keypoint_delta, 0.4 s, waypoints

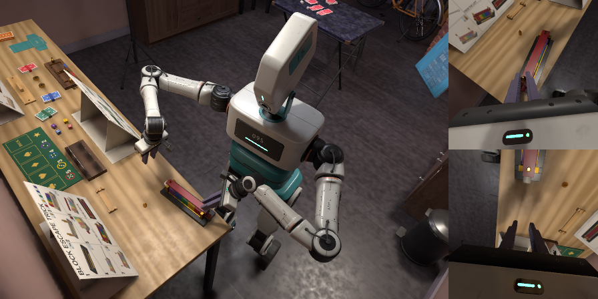R -233 1059 834, -20 96 18, -66 0 -75, 32. L 17 1087 637, -62 78 9, 14 0 99, 15. Base. Camera 1192, 6 76 65, 100 -8 0

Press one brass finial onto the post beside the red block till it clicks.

L499508500498501486503501515 B500500500
